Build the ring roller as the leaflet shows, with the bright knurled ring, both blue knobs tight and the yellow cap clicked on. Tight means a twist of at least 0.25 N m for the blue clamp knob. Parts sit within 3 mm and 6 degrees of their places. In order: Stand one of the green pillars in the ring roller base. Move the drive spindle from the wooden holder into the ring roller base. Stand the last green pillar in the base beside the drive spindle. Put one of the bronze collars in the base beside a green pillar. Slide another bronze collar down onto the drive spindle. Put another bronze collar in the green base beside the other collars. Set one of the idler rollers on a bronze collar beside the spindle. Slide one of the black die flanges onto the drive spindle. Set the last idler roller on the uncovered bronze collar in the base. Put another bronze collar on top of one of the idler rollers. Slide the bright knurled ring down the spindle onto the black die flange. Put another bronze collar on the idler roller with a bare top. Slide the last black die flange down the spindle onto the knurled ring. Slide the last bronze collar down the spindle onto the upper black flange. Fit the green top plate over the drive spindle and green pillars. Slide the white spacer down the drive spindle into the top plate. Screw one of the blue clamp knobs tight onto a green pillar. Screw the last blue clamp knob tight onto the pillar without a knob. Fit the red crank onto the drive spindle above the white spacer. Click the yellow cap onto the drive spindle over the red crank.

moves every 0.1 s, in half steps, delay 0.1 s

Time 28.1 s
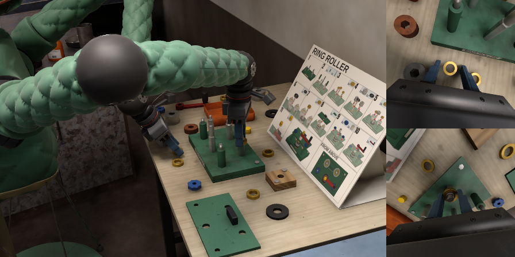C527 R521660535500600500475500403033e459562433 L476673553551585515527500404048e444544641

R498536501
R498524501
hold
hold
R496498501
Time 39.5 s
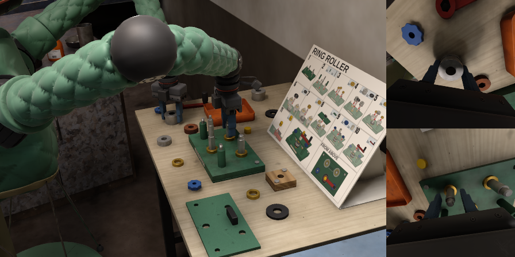C527 R514660559500600501527501404045e470558449 L468672604499600500587501451051e426558708

R512410443501510489500 L524404465
R522446413502516485500 L542410441
R529486397503518481523 L555432425
R531516390503520481500e455554417 L562454415
R529528393501520479500e459562422 L566462414
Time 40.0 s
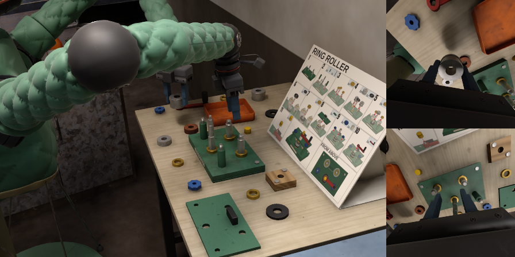C527 R518643542511599503517501401046e455558432 L476652593499600500587501451051e427550699

R527532393501520479500 L566462412
R526532394500520477500 L564462413
R526532394498520478500 L564462413
R527532393499520480500e456582437 L564464413
R528534389499520480500 L567462410
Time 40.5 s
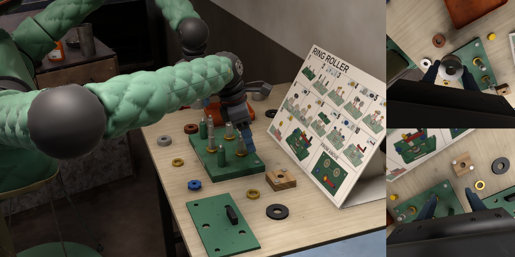C527 R526651515529596501499501400068e442575411 L494644571499600501587501451051e439550678

R528534389496520478500 L567464410
R527532391494518479500 L566464412
R526528396494518479500 L562470415
R521524408495516483500 L562490415
R515520426496514485500 L557518421
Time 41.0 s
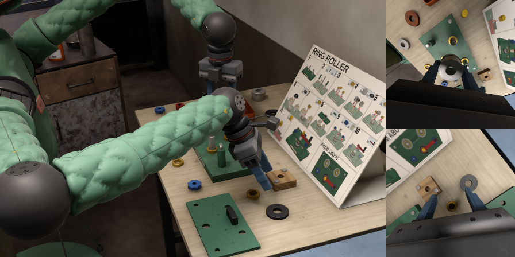C527 R534661486545589493483500402068e427600395 L511636547499600500587501451051e448553654

R512510451497510490500 L541544446
R505506472498506494500 L522556473
R501498489 L507544496
R499496496 L498526501
L496510501
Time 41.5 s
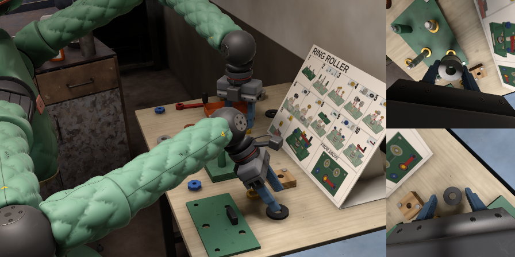C527 R537665474550585488475501403068e421613391 L521646535499600500587501451051e454563640

R498496499499500498500
L498500501
hold
hold
hold
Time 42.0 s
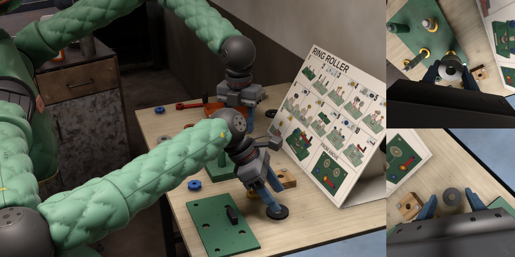C527 R537665474551585487475501403068e420613391 L521649534500600500587501451051e455564640

hold
hold
R497516503 L498510501
R499536504498502501500 L499526502
R499542502 L497534503e512528484
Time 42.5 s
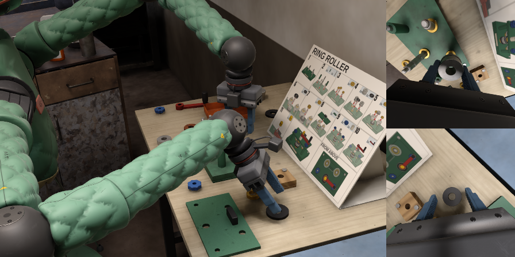C527 R537667474551585487475501403068e421613391 L521650535500600500587501451051e455564640

R499530502 L497530503e512524482
R496512499 L496534501e514530484
Re507498502 L496544501500500500500e516538483
L497538503e514534484
R496498501 L499526502
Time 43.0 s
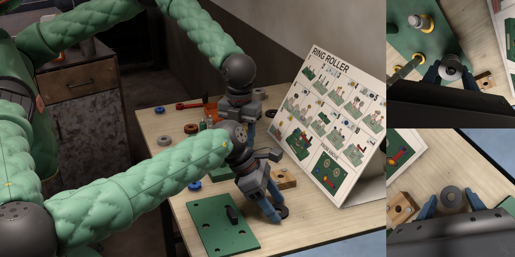C527 R538673474551585486474500403068e422612392 L521662535499600500587501451051e457568639

L499508502
hold
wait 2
R498496501500500500460 L499498502500500500512
R498496501500500500460
R498496501499500498460
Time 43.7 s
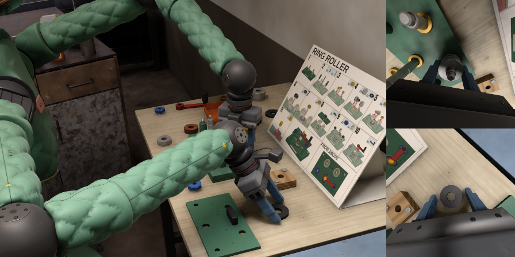C527 R538673474551585486474500403068e422612392 L521665535499600500587501451051e458570638

R498496501499500498460
R496496501500500500490 L496496501
R496496501500500500490
R497486505500500500490 L496484501
R494468510 L499462502
